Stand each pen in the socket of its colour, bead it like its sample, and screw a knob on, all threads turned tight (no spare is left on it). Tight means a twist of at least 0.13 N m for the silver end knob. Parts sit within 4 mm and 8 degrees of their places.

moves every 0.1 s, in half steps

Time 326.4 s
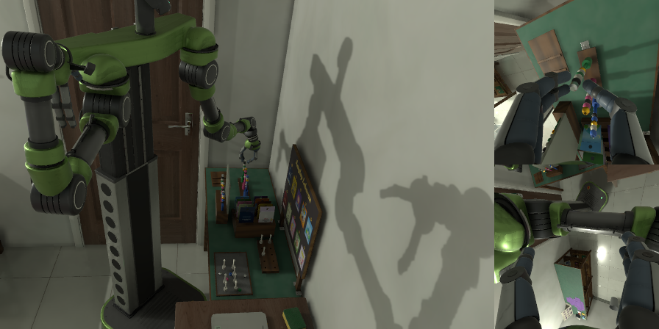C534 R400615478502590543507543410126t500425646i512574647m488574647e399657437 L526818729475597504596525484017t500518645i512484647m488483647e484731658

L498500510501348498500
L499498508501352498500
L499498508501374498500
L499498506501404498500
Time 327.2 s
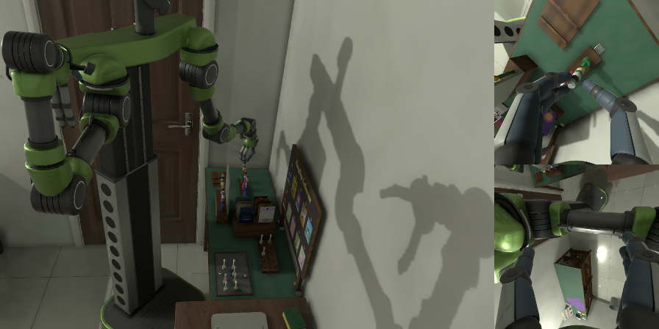C534 R400615478502590543507543410126t500425646i512574647m488574647e399657437 L526818730483597483569524568017t500518645i512484647m488483647e483732656

hold
hold
Lt500495500i500505500m500506500
hold
Lt500495500i500505500m500506499
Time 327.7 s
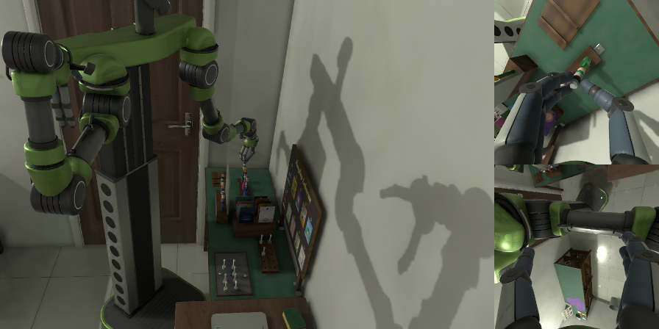C534 R400615478502590543507543410126t500425646i512574647m488574647e399657437 L526818730483597483569524568009t500514645i512487647m488488647e483732656

Lt500495500i500505500m500506499
Lt500495500i500505500m500506500
Lt500500499i500505500m500502500
Lt500501500i500506500m500499500
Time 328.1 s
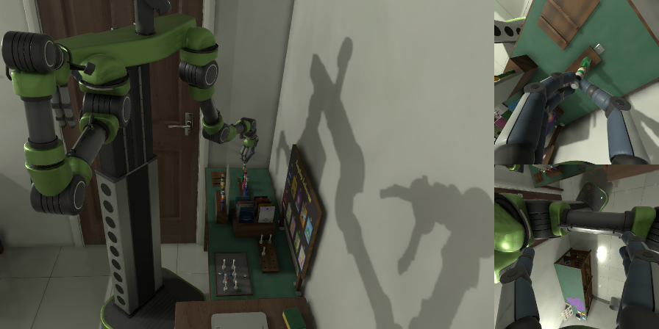C534 R400615478502590543507543410126t500425646i512574647m488574647e399657437 L526818730483597483569524568004t500512646i512491647m488491647e483732656

Lt500496498i500503498m500503498
Lt500491497i500504497m500506497
Lm500506498
L497500501500510500500
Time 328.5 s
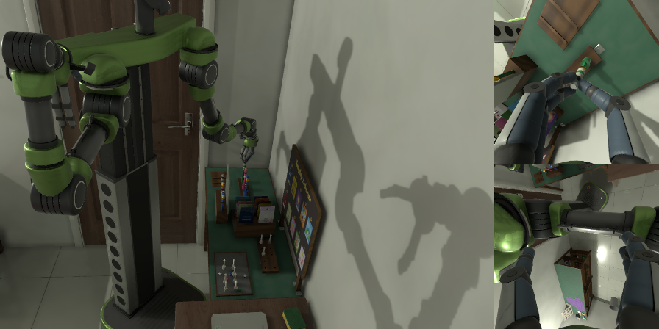C534 R400615478502590543507543410126t500425646i512574647m488574647e399657437 L526818730483597483569524568001t500510645i512491647m488492646e483733656

L500500500500526500500
L499500497500558500500i500505498
L502500494500596500500
L501500492500626500500
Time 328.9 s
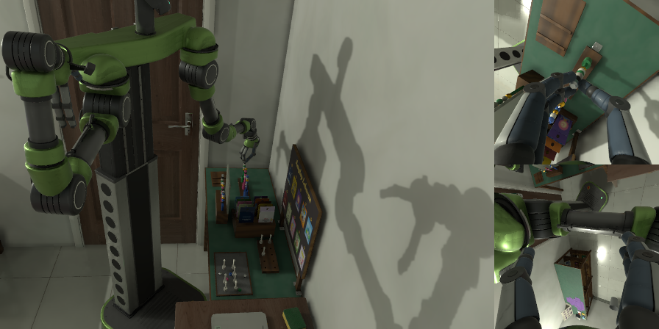C534 R400615478502590543507543410126t500425646i512574647m488574647e399657437 L526818729478597489587525542001t500510645i512491647m488493646e483732656

L501500492500644500500i500506498
L501500492501652498500t500493497m500505498
L499498493499654497500t500492497i500507497
L497498492499654497500i500508497
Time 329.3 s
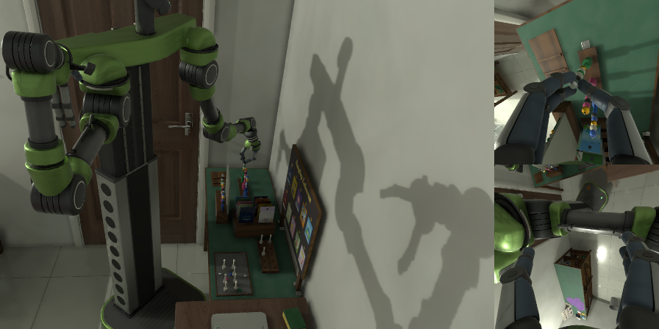C534 R400615478502590543507543410126t500425646i512574647m488574647e399657437 L526818728477597509590525465000t500509645i512491647m488493646e484732657

L494498493498654499500t500492497
L493500495498654499500
L493500497498654499500
L490500498497654501500
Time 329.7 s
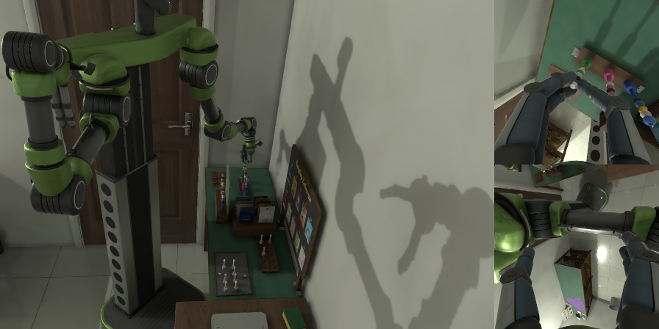C534 R400615478502590543507543410126t500425646i512574647m488574647e399657437 L525818727491597523535525410000t500509645i512491647m488493646e485731659

L490498498497654501500
L489498500497654501500
L490498502497652501500
L489500504497652501500
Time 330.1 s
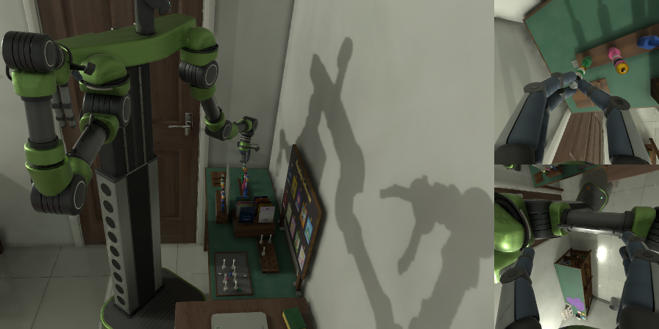C534 R400615478502590543507543410126t500425646i512574647m488574647e399657437 L524818728511597522457525413000t500509645i512491647m488493646e486730660

L491500505499654502500
L493498506499654502500
L492498508499654502500
L494498508499654502500
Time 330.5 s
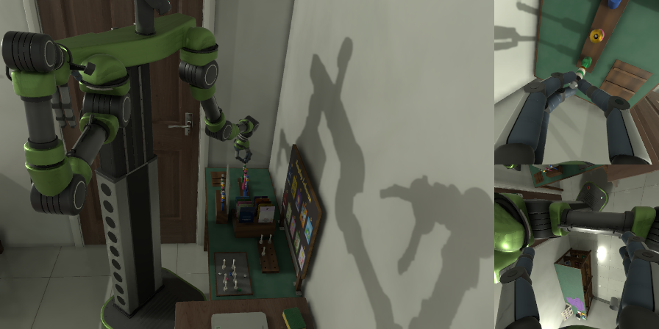C534 R400615478502590543507543410126t500425646i512574647m488574647e399657437 L524818728524597507407525474000t500509645i512491647m488493646e486730660

L496500509499654502500
L498500510499654502500
L501498509502654501500
L502498510502654501500
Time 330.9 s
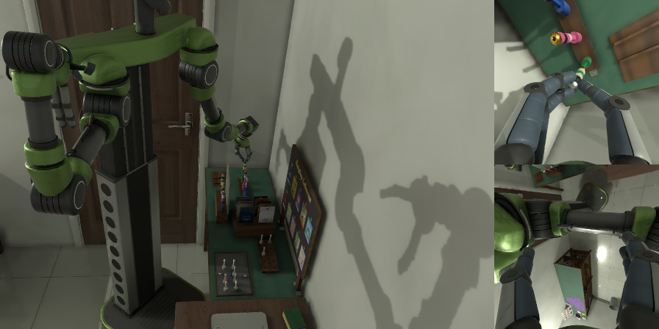C534 R400615478502590543507543410126t500425646i512574647m488574647e399657437 L524818729521597487418525552000t500509645i512491647m488493646e485731658

L503500508502654501500
L504500506502654501500
L505500504502654501500
L505498504502638501500
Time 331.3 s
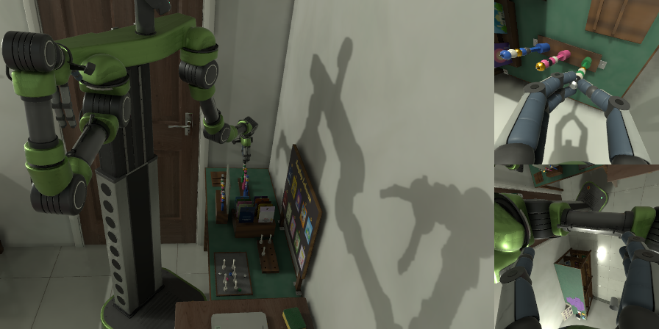C534 R400615478502590543507543410126t500425646i512574647m488574647e399657437 L525818729504597475483525595000t500509645i512491647m488493646e484732656

L505498504503612499500
L502498505503576499500
L500500504501542498500
hold
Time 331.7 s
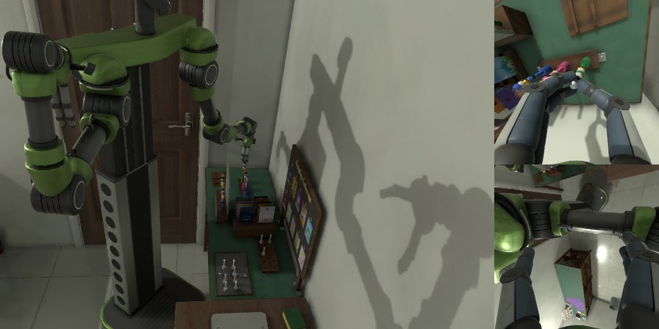C534 R400615478502590543507543410126t500425646i512574647m488574647e399657437 L526818730494597477523524594000t500509645i512491647m488493646e483733656

L497500501500506500500
hold
hold
hold
L497500501500482500500t500496499i500504499m500503499
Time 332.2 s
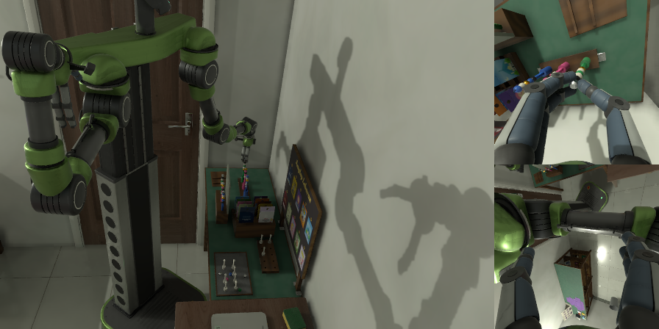C534 R400615478502590543507543410126t500425646i512574647m488574647e399657437 L526818730494597477525524594000t500509645i512491647m488493646e483733656

L496500500498458499500t500501500i500501500m500501500
L494500499498420499500t500501500i500499500m500498500
L491500501498388499500t500502500i500497500m500497500
L489500500500364500500t500503500i500496500m500496500
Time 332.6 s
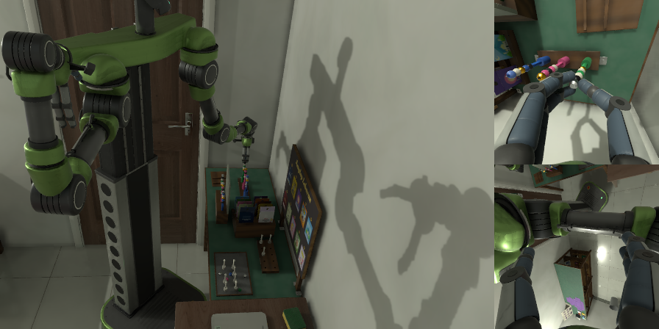C534 R400615478502590543507543410126t500425646i512574647m488574647e399657437 L525818730502597475492525597003t500511645i512489647m488491647e484732656

L489500500500352500500t500507500i500493500m500492500
L490500498501346503500i500494499m500492500
L491500496501346503500i500496499
L493498495501346503500i500499500m500498500
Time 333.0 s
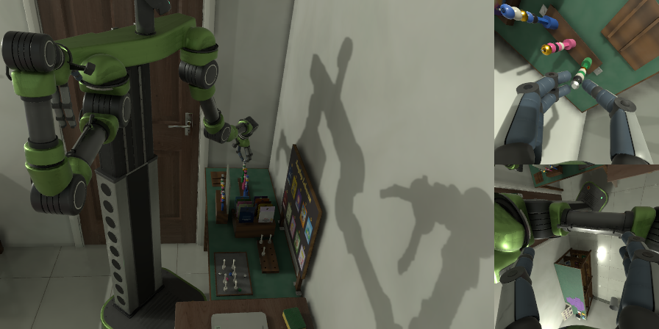C534 R400615478502590543507543410126t500425646i512574647m488574647e399657437 L524818729520597484425525561017t500517645i512483646m488484647e485732657

L493498495500346500500
L496500494500346500500i500501500
L497500492500346500500
L499500493499348502500
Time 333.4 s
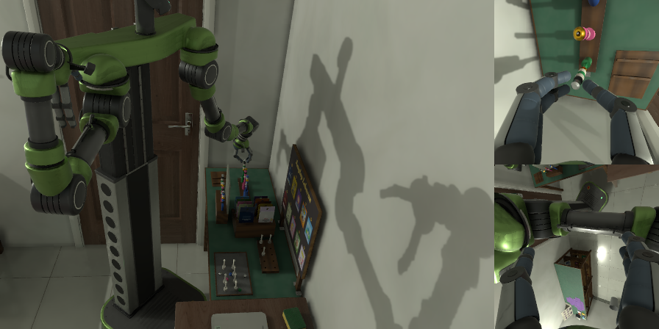C534 R400615478502590543507543410126t500425646i512574647m488574647e399657437 L524818728525597505404525485017t500518645i512483647m488483647e486731659

L501498494497348501500
L502500494497348501500
L505500493498346499500
L506500496498346499500
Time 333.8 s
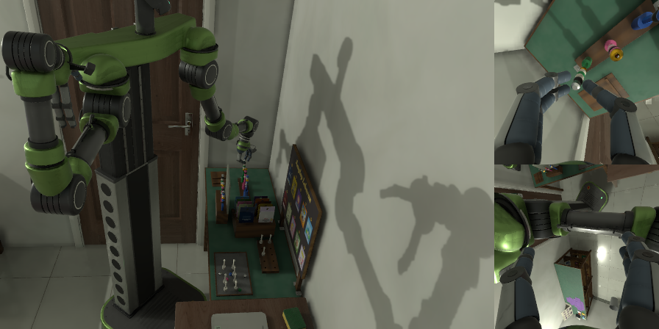C534 R400615478502590543507543410126t500425646i512574647m488574647e399657437 L525818728514597521446525419017t500518645i512483647m488483647e486730660

L506500496498346499500
L507500499498346499500
L506500501498346499500
L507500503498346499500
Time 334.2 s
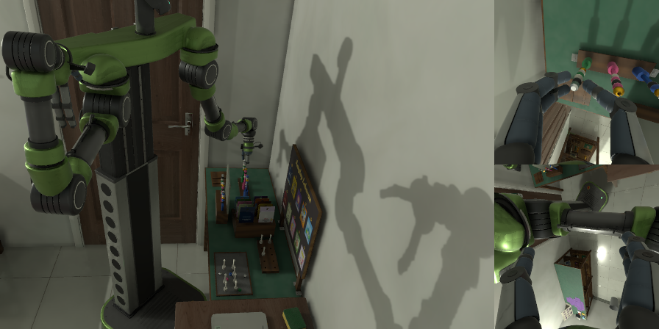C534 R400615478502590543507543410126t500425646i512574647m488574647e399657437 L526818727494597525524525406017t500518645i512483647m488483647e485730660

L507500505498346499500
L506498507499346497500
L503498508499346497500
L501498509501346498500
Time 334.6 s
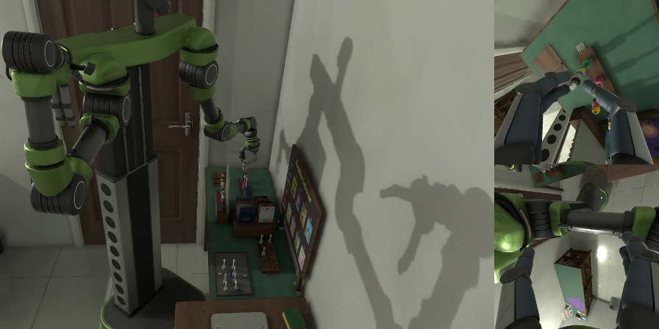C534 R400615478502590543507543410126t500425646i512574647m488574647e399657437 L526818728478597511586525455017t500518645i512483647m488483647e484731659

L501500509501348498500
L498500510501348498500
L498500510501352498500
L499500508501374498500
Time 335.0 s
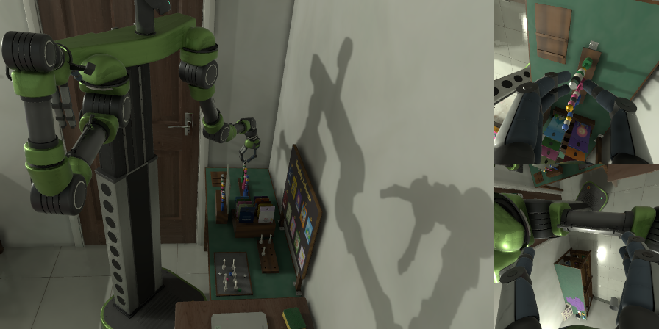C534 R400615478502590543507543410126t500425646i512574647m488574647e399657437 L526818729476597491591525533017t500518645i512483647m488483647e483732657

L499500506501404498500
L500500504501442498500
hold
hold
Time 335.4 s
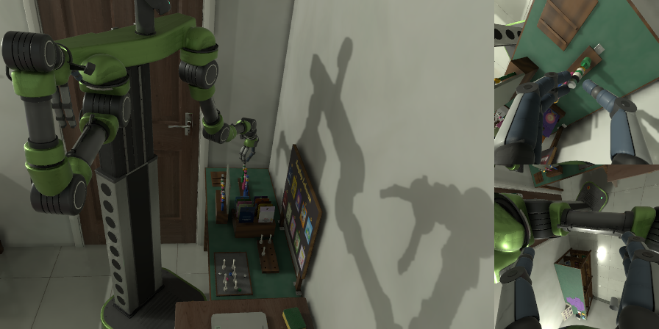C534 R400615478502590543507543410126t500425646i512574647m488574647e399657437 L526818730483597483570525567017t500518645i512483647m488483647e483732656

hold
hold
hold
Lt500495500i500505500m500505500
hold
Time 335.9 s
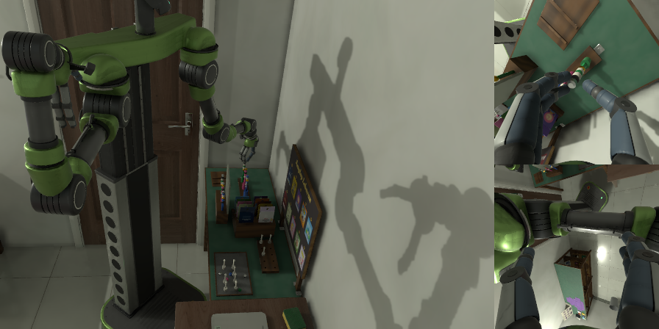C534 R400615478502590543507543410126t500425646i512574647m488574647e399657437 L526818730483597483569524568015t500517645i512484647m488484647e483732656

Lt500495500i500505500m500505500
Lt500495500i500505500m500505500
Lt500495500i500505500m500505500
Lt500498500i500505500m500505500
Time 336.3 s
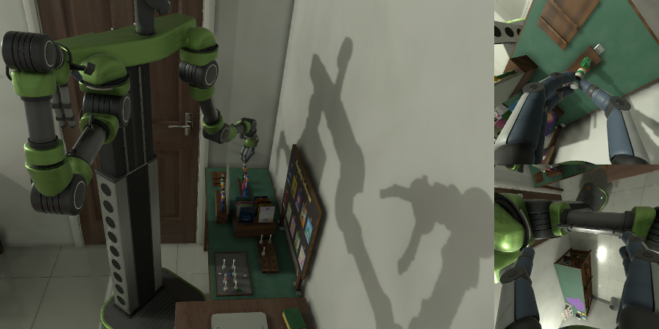C534 R400615478502590543507543410126t500425646i512574647m488574647e399657437 L526818730483597483569525568004t500511646i512490647m488490647e483732656

Lt500498499i500502499m500502499
Lt500495498i500504498m500504498
Lt500491496i500505497m500506497
hold
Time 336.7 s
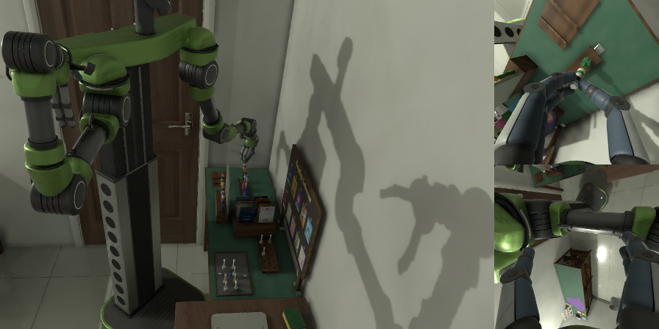C534 R400615478502590543507543410126t500425646i512574647m488574647e399657437 L526818730483597483569525568001t500510645i512491646m488491647e483732656

L499500502500508500500t500491496i500506497m500507497
L500498500500526500500t500492497
L502498496500558500500i500507498
L501498494500596500500
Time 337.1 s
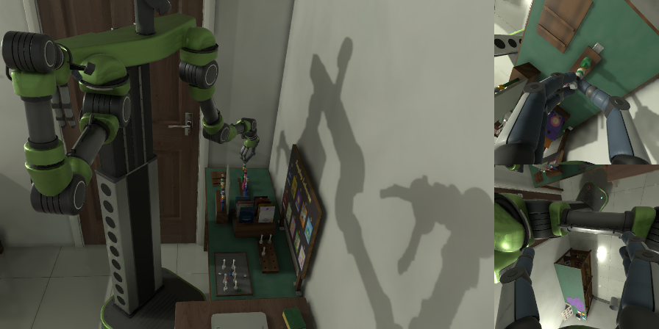C534 R400615478502590543507543410126t500425646i512574647m488574647e399657437 L526818729480597486580525555000t500509645i512491647m488491646e483732656

L501500492500628500500
L501500492500644500500
L501500492499652497500
L499500493499654497500
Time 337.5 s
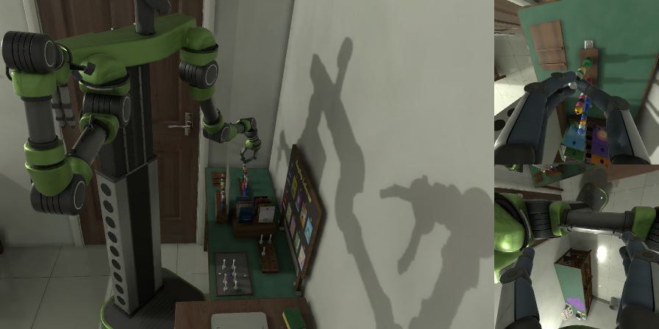C534 R400615478502590543507543410126t500425646i512574647m488574647e399657437 L526818728475597504595526485000t500509645i512491647m488492646e484732657

L496500494499654497500
L494500493498654499500
L492500494498654499500
L492500494498654499500
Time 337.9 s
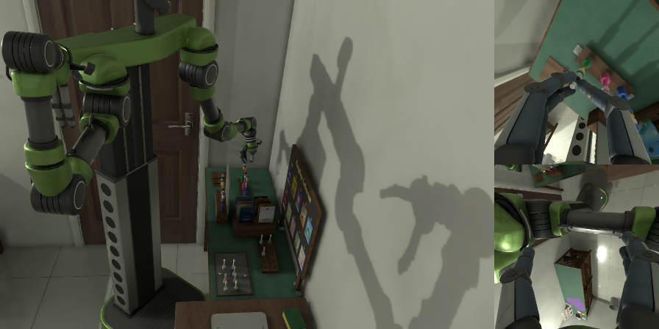C534 R400615478502590543507543410126t500425646i512574647m488574647e399657437 L526818727486597521552525419000t500509645i512491647m488492646e484731659

L491500496498654499500
L489500500497652501500
L490498502497652501500
L490498502499652502500
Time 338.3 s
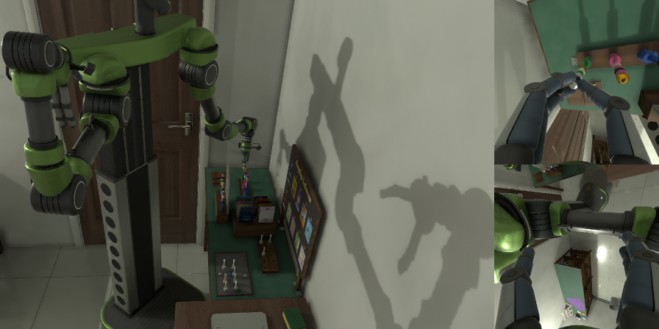C534 R400615478502590543507543410126t500425646i512574647m488574647e399657437 L525818727506597524475525406000t500509645i512491647m488492646e485730660

L489500504499654502500
L491500505499654502500
L492500508499654502500
L494498508499654502500
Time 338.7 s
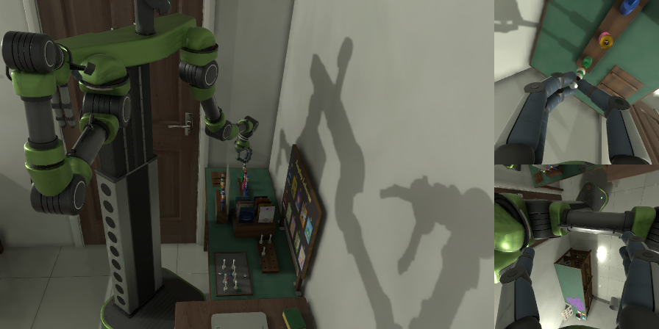C534 R400615478502590543507543410126t500425646i512574647m488574647e399657437 L524818728522597512414525455000t500509645i512491647m488492646e486730660

L494500508499654502500
L496500509499654502500
L498500510501654503500
L501498509501654503500
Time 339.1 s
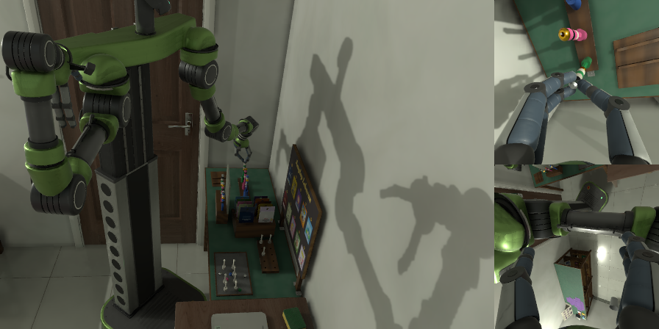C534 R400615478502590543507543410126t500425646i512574647m488574647e399657437 L524818729524597491409525534000t500509645i512491647m488492646e486731659

L503498508502654501500
L503498508502654501500
L506500507502654501500
L506500507502654501500
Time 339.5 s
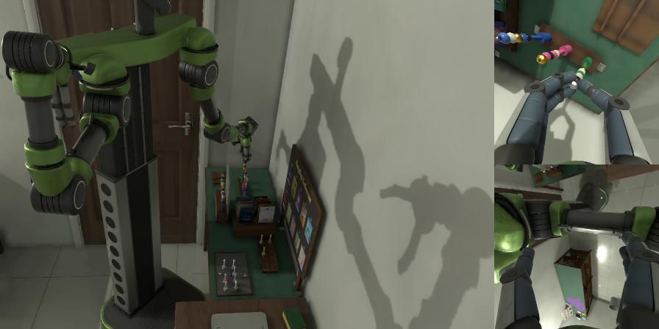C534 R400614478502590543507543410126t500425646i512574647m488574647e399657437 L525818730509597477464525590000t500509645i512491647m488492646e485732657

L507500505502638501500
L505500504503612499500
L501500503503576499500
L499500502501544498500
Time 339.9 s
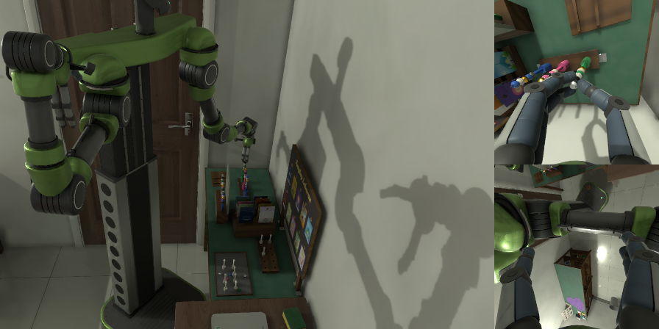C534 R400615478502590543507543410126t500425646i512574647m488574647e399657437 L526818730495597476521524595000t500509645i512491647m488492646e484732656

hold
L497498501500506500500
hold
hold
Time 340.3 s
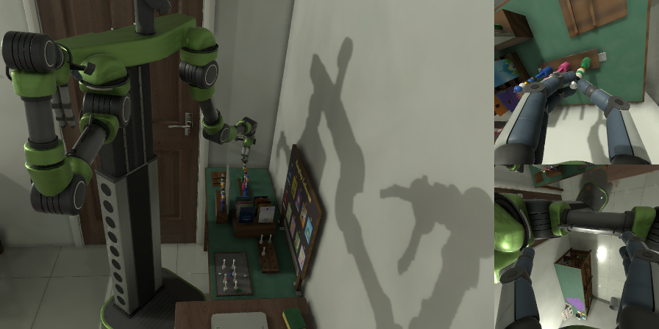C534 R400615478502590543507543410126t500425646i512574647m488574647e399657437 L526818730494597477525524594000t500509645i512491647m488492646e484733656

L499500502
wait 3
L497500501500482500500t500494497i500506497m500504498
L495500502498458499500t500500499i500500499m500499500
L491500501498420499500t500507500i500495499m500493500
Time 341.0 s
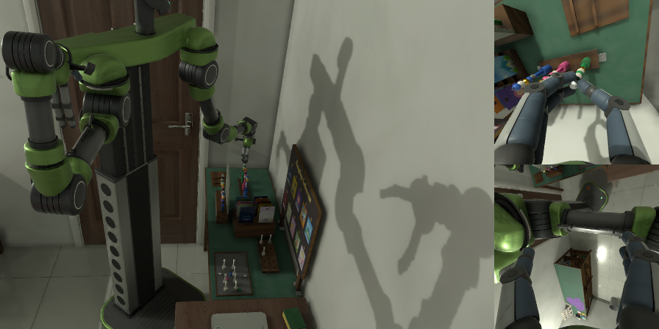C534 R400615478502590543507543410126t500425646i512574647m488574647e399657437 L526818730495597476518524595001t500509645i512491647m488492646e484732656

L489500500498386499500t500508501i500493500m500492501
L489500500500364500500t500508501i500493500m500492501
L489500500502352501500t500504501i500494501m500494501
L490500498502348501500i500498500m500498500
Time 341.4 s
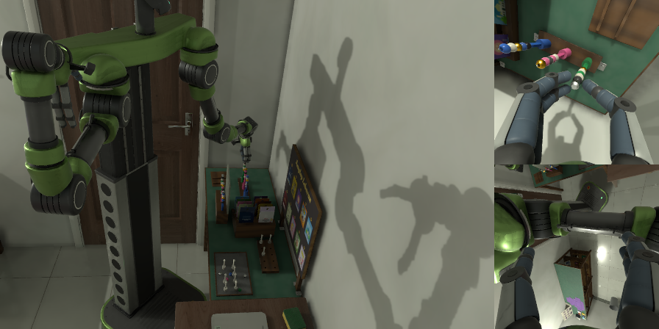C534 R400615478502590543507543410126t500425646i512574647m488574647e399657437 L525818729512597477456526586017t500518646i512483647m488483647e484732657

L491500496502346501500
L493500495502346501500i500501500
L493498495499346502500m500501500
L496500494499346502500
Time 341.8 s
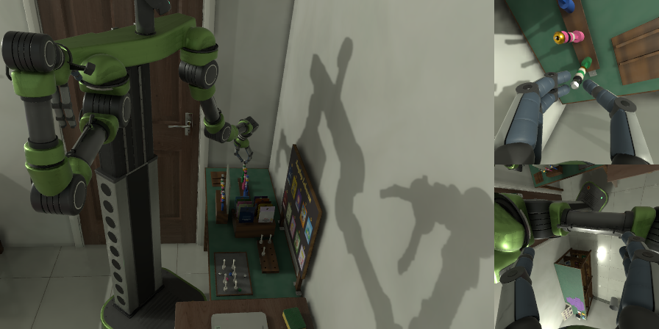C534 R400615478502590543507543410126t500425646i512574647m488574647e399657437 L524818729525597494407525526018t500518646i512483647m488483647e485731658

L497500492499346502500
L499500493499346502500
L501498494500346500500
L502498494498346499500
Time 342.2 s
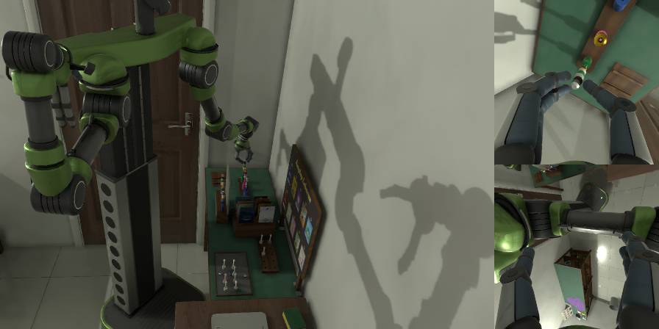C534 R400615478502590543507543410126t500425646i512574647m488574647e399657437 L524818728521597514418525448017t500518646i512483647m488484647e486730659

L505500493498348499500
L506500496498348499500
L506500496498348499500
L506500501498346499500
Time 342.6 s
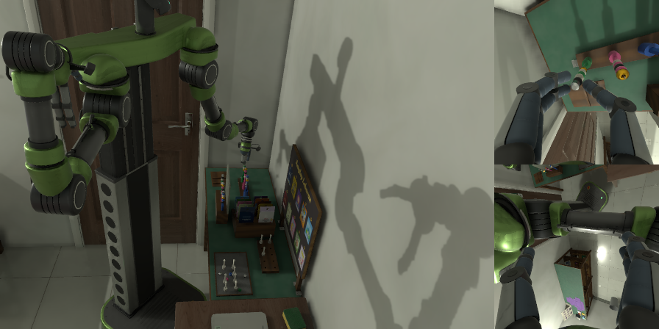C534 R400615478502590543507543410126t500425646i512574647m488574647e399657437 L525818727504597525483526405017t500518646i512483647m488484647e486730660

L506500501498346499500
L507500503498346499500
L507500505498346499500
L504500506499346497500
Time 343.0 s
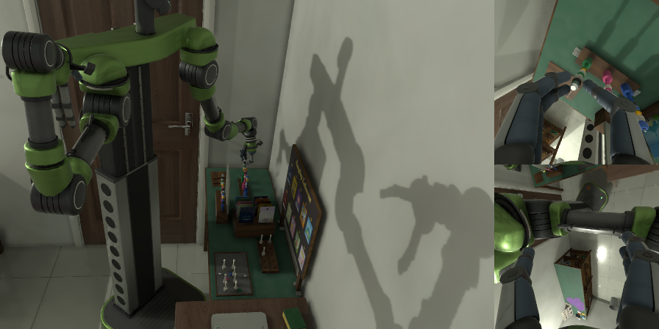C534 R400615478502590543507543410126t500425646i512574647m488574647e399657437 L526818728484597520559526424017t500518646i512483647m488484647e485731660

L503498508499346497500
L501498509499346497500
L502498510501346498500
L498500510501346498500
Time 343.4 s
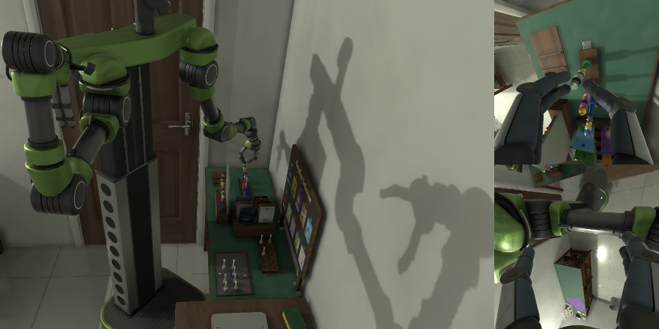C534 R400615478502590543507543410126t500425646i512574647m488574647e399657437 L526818729475597501596525493017t500518646i512483647m488484647e484731658

L499500508501352498500
L499500508501374498500
L499500506501404498500
L500500504501442498500
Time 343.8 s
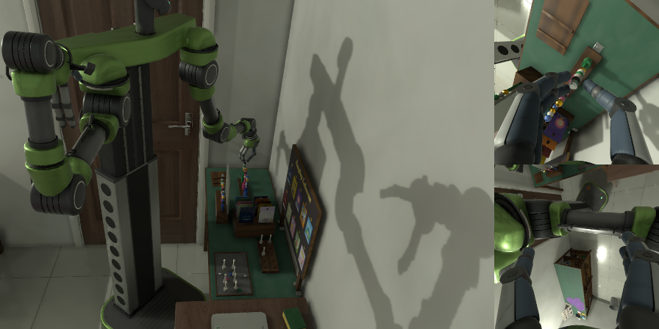C534 R400615478502590543507543410126t500425646i512574647m488574647e399657437 L526818729480597484577525559017t500518646i512483647m488484647e483732657

hold
hold
hold
hold
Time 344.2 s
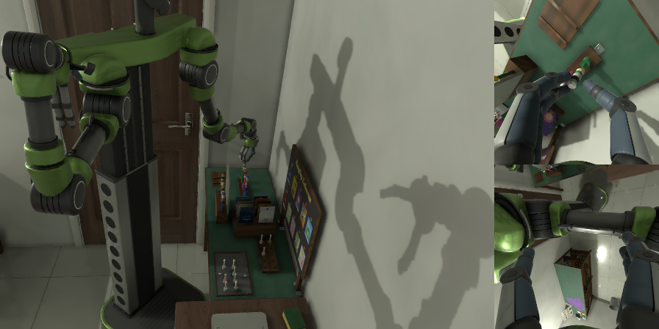C534 R400615478502590543507543410126t500425646i512574647m488574647e399657437 L526818730483597482569524568017t500518646i512483647m488484647e483732657

hold
Lt500494500i500505500m500505500
hold
Lt500494500i500505500m500506500
Lt500494500i500505500m500506500
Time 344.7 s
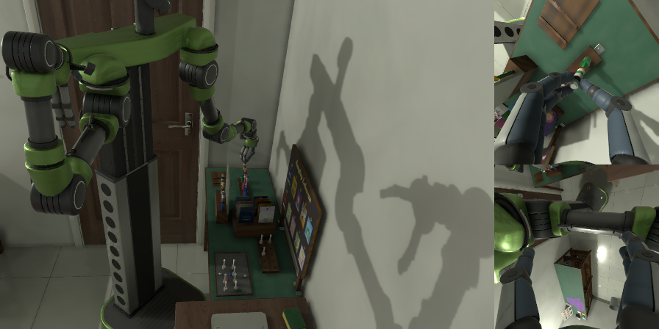C534 R400615478502590543507543410126t500425646i512574647m488574647e399657437 L526818730483597482569525568006t500512646i512488647m488489647e483732657

Lt500494500i500505500m500506500
Lt500499500i500506500m500501500
Lt500500499i500507499m500500499
Lt500494497i500504498m500504498
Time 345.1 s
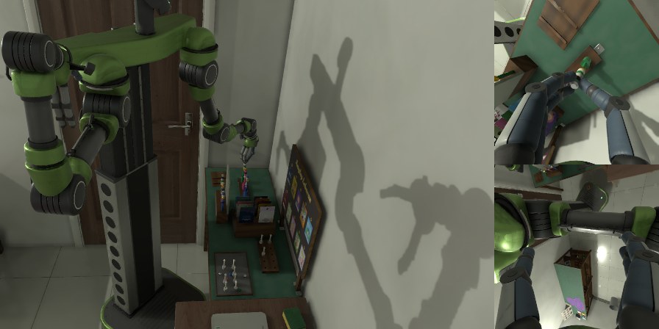C534 R400615478502590543507543410126t500425646i512574647m488574647e399657437 L526818730483597482569525568003t500512646i512492648m488490647e483732657

Lt500490496i500505497m500507497
hold
L497500501500508500500
L500498500500526500500
